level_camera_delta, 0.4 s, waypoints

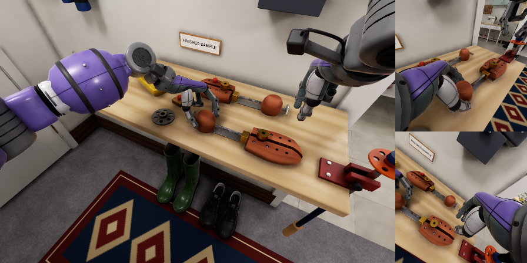R 210 247 274, 0 100 0, 40 0 92, 18, tips 15 30 124, 24 63 126, 6 63 125, -10 40 66. L 20 367 370, 35 82 -45, -79 0 -62, 55, tips 16 -12 124, 24 -81 125, 7 -83 125, -11 -43 56. Base. Camera 403, 0 75 66, 100 0 0

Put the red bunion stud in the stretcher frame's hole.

R542432478501489500501t500500500i501500500m500499500r500500500 L465466550522478522521t499511500i500488500m500490500r501502507 B500500500
